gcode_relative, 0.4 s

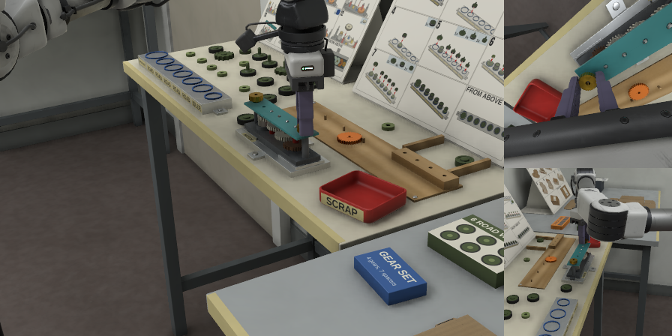R 709 -29 78, 0 -1 -100, 11 99 -1, 23. Camera 478 -1053 508, 13 89 -43, 98 -17 -6

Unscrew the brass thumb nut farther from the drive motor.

G91 G1 X0.1 Y0.1 Z0.3 A0.3 B0.4 C46.9 S14.2
